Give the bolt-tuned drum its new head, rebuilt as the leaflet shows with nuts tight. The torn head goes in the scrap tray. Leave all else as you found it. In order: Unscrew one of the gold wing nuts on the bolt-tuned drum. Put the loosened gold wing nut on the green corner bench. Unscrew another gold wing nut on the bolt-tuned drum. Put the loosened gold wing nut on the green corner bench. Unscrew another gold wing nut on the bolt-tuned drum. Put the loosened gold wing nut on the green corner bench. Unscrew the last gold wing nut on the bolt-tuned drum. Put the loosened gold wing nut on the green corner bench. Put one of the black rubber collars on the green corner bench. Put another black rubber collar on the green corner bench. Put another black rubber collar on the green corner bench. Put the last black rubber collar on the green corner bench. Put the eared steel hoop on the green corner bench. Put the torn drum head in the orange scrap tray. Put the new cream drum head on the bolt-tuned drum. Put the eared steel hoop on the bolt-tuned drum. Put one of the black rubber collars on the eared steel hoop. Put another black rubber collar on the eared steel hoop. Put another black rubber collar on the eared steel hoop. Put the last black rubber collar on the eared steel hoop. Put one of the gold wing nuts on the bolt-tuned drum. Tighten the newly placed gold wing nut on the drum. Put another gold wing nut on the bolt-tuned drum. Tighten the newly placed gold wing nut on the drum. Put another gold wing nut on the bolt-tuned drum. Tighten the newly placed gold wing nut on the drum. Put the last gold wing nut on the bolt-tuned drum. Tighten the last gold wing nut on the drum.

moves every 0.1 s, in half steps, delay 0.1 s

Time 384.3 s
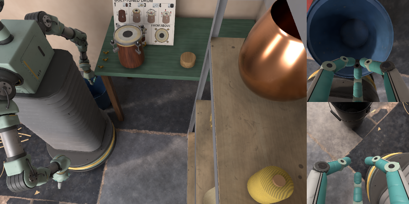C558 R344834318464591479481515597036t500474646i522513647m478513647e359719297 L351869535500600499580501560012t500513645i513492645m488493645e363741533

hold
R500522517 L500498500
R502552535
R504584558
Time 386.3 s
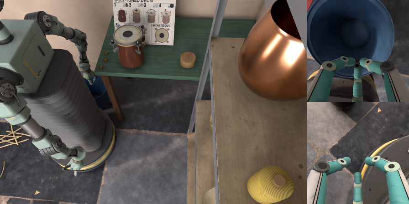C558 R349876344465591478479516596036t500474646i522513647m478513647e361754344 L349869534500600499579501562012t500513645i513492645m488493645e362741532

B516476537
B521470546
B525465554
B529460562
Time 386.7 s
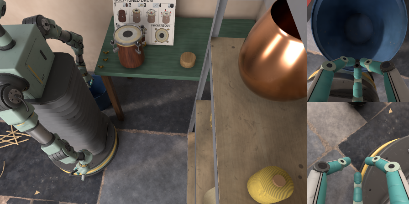C558 R366876334468591474468515593036t500474646i522513647m478513647e377754336 L343869523500600499571501571012t500513645i513492645m488493645e356741523

B532456569
B536453575
B538450580
B540448584
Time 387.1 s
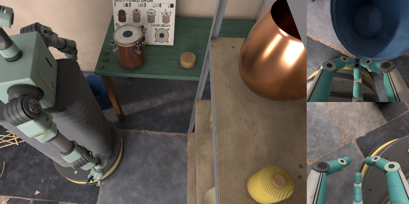C558 R396876324474591468449515585036t500474646i522513647m478513647e407754328 L336869504500600499555501583012t500513645i513492645m488493645e348741506

B542446586
B543445588
B543444589
B543445589
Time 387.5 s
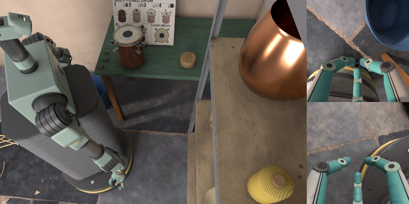C558 R434876320482591462430515570036t500474646i522513647m478513647e444754326 L332869480500600499533501594012t500513645i513492645m488493645e344741485

B542446587
B541448585
B538450581
B536452576
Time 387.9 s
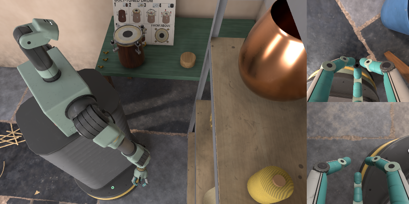C558 R472876325491591459416515552036t500474646i522513647m478513647e480754334 L335868457500600499510500599012t500513645i513492645m488493645e344741464

B533455570
B530460563
B526465556
B522470548
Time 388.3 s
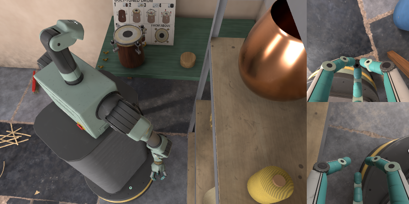C558 R499876335499591458408515536036t500474646i522513647m478513647e505754344 L340868440500600500492500600012t500513645i513492645m488493645e348741449

L498500501500500500500 B518475539
B513481530
B509487520
B504493510
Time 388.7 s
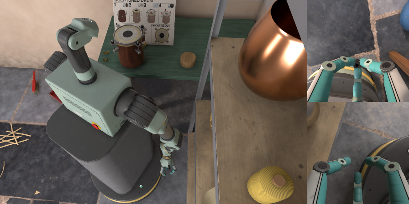C558 R511876342502591458405515527036t500474646i522513647m478513647e517754352 L344868432500600500483500599012t500513645i513492645m488493645e351741441

hold
Lt501492495m508504496
hold
hold
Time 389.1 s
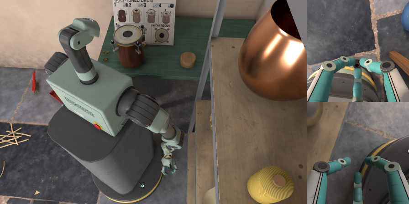C558 R512876342503591458405515527036t500474646i522513647m478513647e517754352 L344869431500600500483500598012t500513644i513492645m488493645e352741441

hold
L492480501489502500500
L484460504478502499500
L475432513463504499500
